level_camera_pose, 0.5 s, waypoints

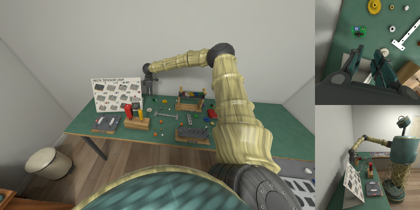R -72 591 770, 0 100 -1, 9 -1 -100, 30. Base. Head -24 44. Camera 725, 0 69 72, 100 0 0
R482648443500600499509499400030 B500500500 E500500

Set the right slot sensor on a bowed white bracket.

R490662455500600499535499406030
